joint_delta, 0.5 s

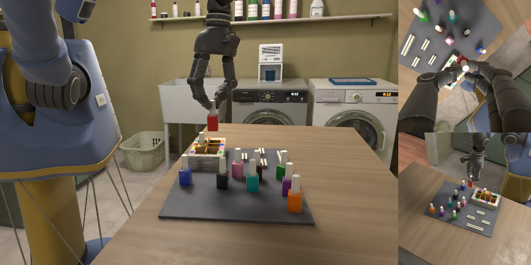R joints -11 140 21 120 -73 45 -66, 550 -431 207, -12 -7 -99, -90 -42 13, 5, tips 0 -14 176, 15 15 178, -15 10 177. Torso joints 488. Base. Camera 506 -1176 348, 1 96 -29, 100 -2 -3

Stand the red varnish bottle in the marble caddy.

R439502638571533506674495t500505498i500494498m500500500 B500500500
